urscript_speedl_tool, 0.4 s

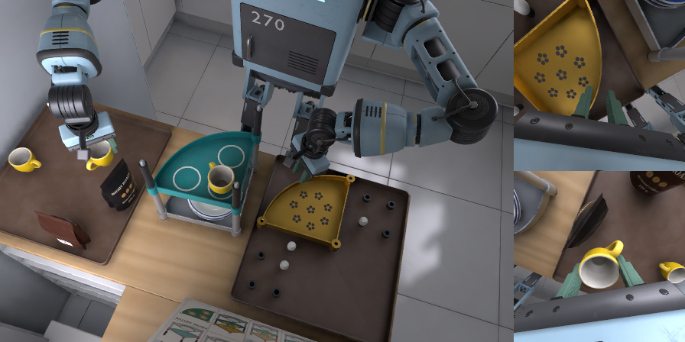R -351 908 530, 1 100 0, -91 1 -43, 60. L 171 990 525, -11 99 -7, -45 1 89, 26. Base. Camera 1931, 4 88 47, 100 -5 0

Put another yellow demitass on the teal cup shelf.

speedl(in_tool([0.009, -0.089, -0.162, -0.01, 0.00, 0.71]), a=5) # right
rq_move(140) # right
speedl(in_tool([0.000, 0.000, 0.000, 0.00, 0.00, 0.00]), a=5) # left
rq_move(196) # left
set_base([0.000, 0.000, 0.000])
